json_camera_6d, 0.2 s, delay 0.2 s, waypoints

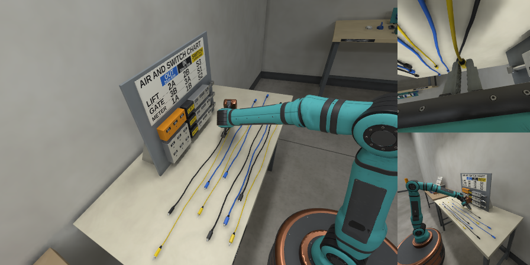R 189 -69 1099, 28 -1 96, -96 -7 28, 12. Camera 756, -13 -75 -65
{"arm": {"position": [0.189, -0.069, 1.099], "rotation": [-0.062, 0.998, 0.028, -0.958, -0.067, 0.277], "gripper": 0.012}}

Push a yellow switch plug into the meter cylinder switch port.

{"arm": {"position": [0.161, -0.070, 1.097], "rotation": [0.247, 0.969, -0.004, -0.966, 0.246, -0.086], "gripper": 0.000}}
